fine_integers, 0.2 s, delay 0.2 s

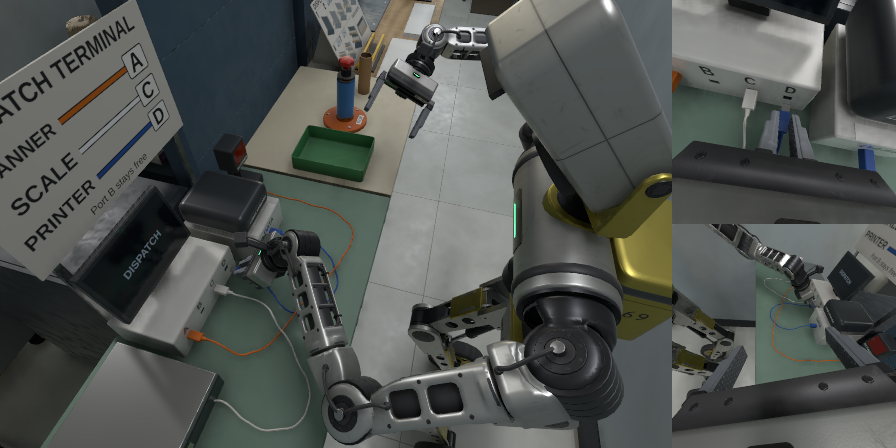R 362 -281 266, 22 84 -49, 91 0 42, 110. L 604 75 60, 71 1 -70, 1 -100 0, 15. Base. Camera 279 437 778, 18 -60 -78, -96 -29 0
36160,-28102,26636,-14890,-18942,-13014,11000,60434,7478,5966,-28923,-130,-12062,1495,0,0,0

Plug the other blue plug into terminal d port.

36157,-28090,26659,-14887,-18940,-13016,11000,60870,7411,5792,-28920,-92,-12089,0,28,-6,-1
